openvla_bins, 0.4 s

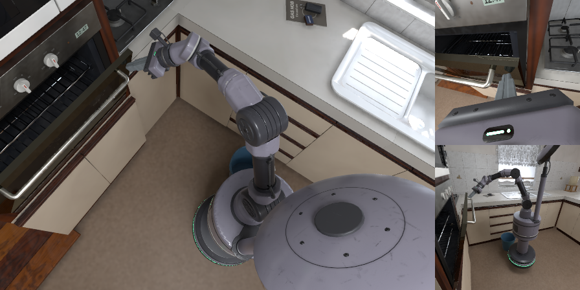R -293 -265 964, -86 6 51, 16 -91 38, 0. Camera 1939, 13 -36 -93

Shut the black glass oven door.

93 100 121 128 130 134 0
